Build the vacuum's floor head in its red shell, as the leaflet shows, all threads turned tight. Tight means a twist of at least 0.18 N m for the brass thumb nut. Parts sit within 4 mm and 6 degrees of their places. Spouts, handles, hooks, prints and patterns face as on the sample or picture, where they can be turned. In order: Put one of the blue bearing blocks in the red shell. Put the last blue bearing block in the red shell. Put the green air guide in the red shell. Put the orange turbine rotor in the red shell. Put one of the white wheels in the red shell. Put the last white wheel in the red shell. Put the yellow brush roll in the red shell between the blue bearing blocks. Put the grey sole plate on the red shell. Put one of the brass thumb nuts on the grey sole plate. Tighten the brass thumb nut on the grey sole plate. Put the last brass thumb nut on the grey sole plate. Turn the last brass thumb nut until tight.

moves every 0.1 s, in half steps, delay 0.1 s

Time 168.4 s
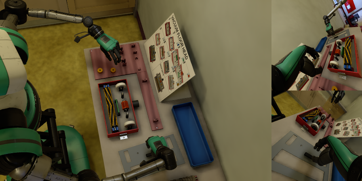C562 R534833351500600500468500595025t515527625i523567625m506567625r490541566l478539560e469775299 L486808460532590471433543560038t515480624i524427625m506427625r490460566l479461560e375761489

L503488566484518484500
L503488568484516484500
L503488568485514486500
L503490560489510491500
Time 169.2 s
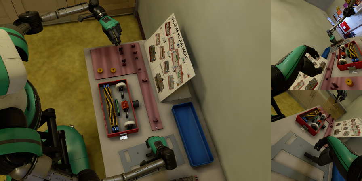C562 R534833351500600500468500595026t515526624i523567625m507567625r490540566l478539560e469775299 L487804482540576449454565561038t515480624i524427625m506427625r490460566l479461560e389771483

hold
R500504500
R501522497
R502542493
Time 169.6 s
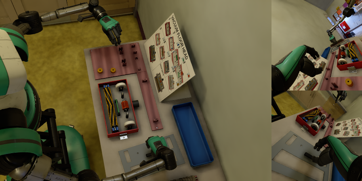C562 R534833351500600500468500595026t515526624i523567625m507567625r490540566l478539560e469775299 L487804482539577449454564561038t515480624i524427625m506427625r490460566l479461560e389771483

R502546493
R501542497499502498500
R500534500
R498526501
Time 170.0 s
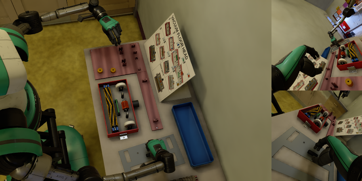C562 R535842350500600500468500595026t515526624i523567625m507567625r490540566l478539560e470776303 L487804482539577449454564561038t515480624i524427625m506427625r490460566l479461560e389771484

R500516500
R500510500
hold
hold
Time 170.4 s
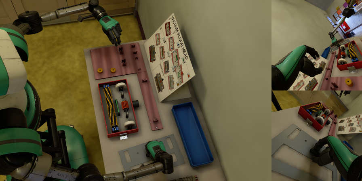C562 R535846350500600500469500595026t515526624i523567625m507567625r490540566l478539560e470776305 L487804482539577449454564561038t515480624i524427625m506427625r490460566l479461560e389771484

Rt500503500i500497500m500497500
Rt500505500i500495500m500495500
hold
Rt500505500i500495500m500495500
Rt500505500i500495500m500499500
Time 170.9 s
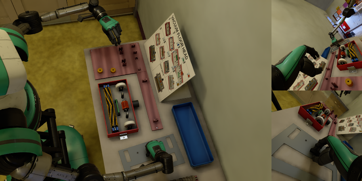C562 R535846350500600500469500595019t515529624i523563626m507563625r490540566l478539560e470776305 L487804482539577449454564561038t515480624i524427625m506427625r490460566l479461560e389771483

Rt500505500i501500500
Rt500505500i500501500m500501500
Rt500505500
Rt500506500
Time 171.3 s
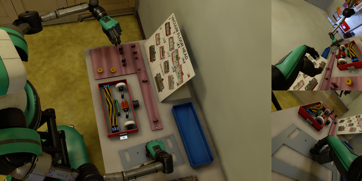C562 R535846350500600500469500595014t515533625i524562626m507563625r490540566l478539560e470776305 L487804482539577449454564561038t515480624i524427625m506427625r490460566l479461560e389771484

Rt500506500
Rt500507500
Rt500505498i500496499m500497499
Rt501512495i499492497m499493497r500500498l501500498
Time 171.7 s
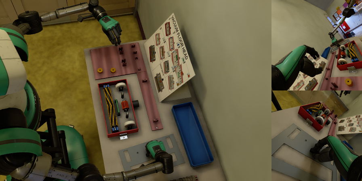C562 R535846350500600500469500595012t515537626i524563626m507564626r490540566l478539560e470776305 L487804482539577449454564561038t515480624i524427625m506427625r490460566l479461560e389771483

Rt502519492i498487496m499489496r500500497
Rt502522491i498487496m499489495l501500497
Rr500500497l501500497
Rt503521491r500500497
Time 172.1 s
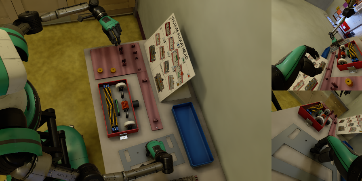C562 R535846350500600500469500595009t515538624i523561625m506562625r490540563l479539558e470776305 L487804482539577449454564561038t515480624i524427625m506427625r490460566l479461560e389771484

Ri498489496l500500498
Rr500500497l500500498
hold
Rr500501497l500501498
hold
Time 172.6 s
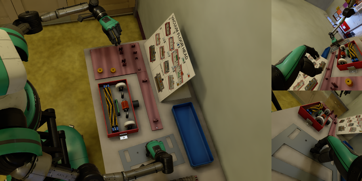C562 R535847350500600500469500595008t515538624i523561625m506562625r490540559l479539554e470776305 L487804482539577449454564561038t515480624i524427625m506427625r490460566l479461560e389771484

R500496500
R500488500r500501498l500501498
R500478500
R499470498
R499452498500508500500m500491496r499501499l500501499
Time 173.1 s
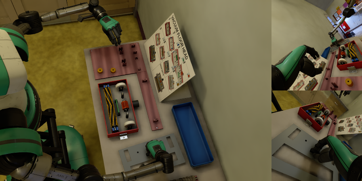C562 R535844350500600500469500595008t515538624i523561625m506562625r490542557l478541551e469776303 L487804482539577449454564561038t515480624i524427625m506427625r490460566l479461560e389771484

R500436500500518500500
R500426500500528500500e484498446
R497424503501534502500e484496446
R489428516501536502500
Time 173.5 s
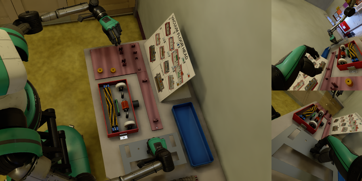C562 R535832350501600500481500598008t515538624i523561625m507562625r490542556l478542551e467776294 L487804482539577449454564561038t515480624i524427625m506427625r490460566l479461560e389771483

R479438532500536500500
R472454549500536500500
R463472561501536502500
R458484564501536502500
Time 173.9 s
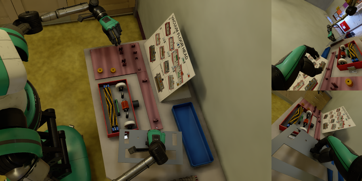C562 R531819356501600499508501600008t515538624i523561625m507562625r490542556l478542551e463777286 L487804482539577449454564561038t515480624i524427625m506427625r490460566l479461560e389771483

R458492564500536500500
R459496566502536499500
R459498566500536500500
R459500566501536502500
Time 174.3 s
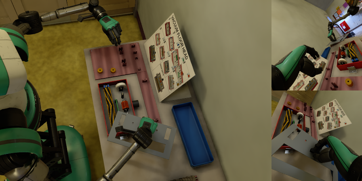C562 R522817370500600500534500594008t515538624i523561625m507562625r490542556l478542551e459781286 L487804482539577449454564561038t515480624i524427625m506427625r490460566l479461560e389771483

R457500567501536502500
R456500565500538500500
R458500564498538501500
R459500566500536500500
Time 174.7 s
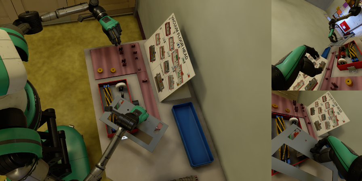C562 R511817386500600500561500579008t515538624i523561625m507562625r490542556l478542551e456788296 L487804482539577449454564561038t515480624i524427625m506427625r490460566l479461560e389771484

R459500566500536500500
R458502564498536501500
R459504566498536501500
R458510564500536500500
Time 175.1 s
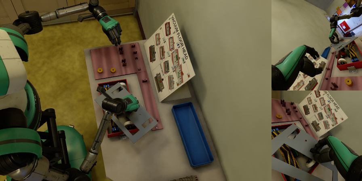C562 R504817399499600499578501562008t515538624i523561625m507562625r490542556l478542551e455792307 L487804482539577449454564561038t515480624i524427625m506427625r490460566l479461560e389771484

R461520559500536500500
R470536543500536500500
R482546527500536500500
R491542511500530500500
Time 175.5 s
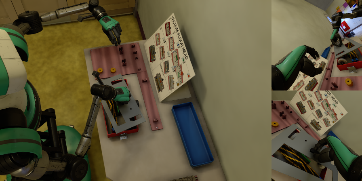C562 R496822411499600500592501539008t515538624i523561625m507562625r490542556l478542551e450795321 L487804482539577449454564561038t515480624i524427625m506427625r490460566l479461560e389771484

R497532503499522498500
R500516500499512498500
hold
hold
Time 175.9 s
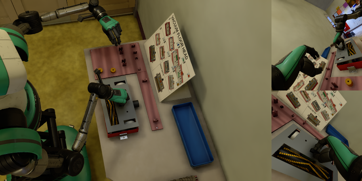C562 R495829413500600500598500522008t515538624i523561625m507562625r490542556l478542551e446797326 L487804482539577449454564561038t515480624i524427625m506427625r490460566l479461560e389771484

R501500497502502499500
R503502497502506499500
R501504497502504499500
hold
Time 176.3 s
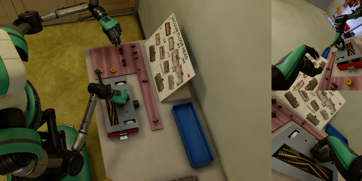C562 R495829412500600501598500520008t515538624i523561625m507562625r490542556l478542551e446797326 L487804482539577449454564561038t515480624i524427625m506427625r490460566l479461560e389771483

R500504500
R500504500
hold
hold
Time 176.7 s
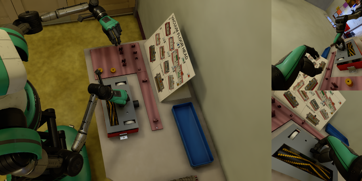C562 R495831412500600501598499520008t515538624i523561625m507562625r490542556l478542551e445797326 L487804482539577449454564561038t515480624i524427625m506427625r490460566l479461560e389771483

hold
R499500498
hold
R498502501500498500500
R500504500
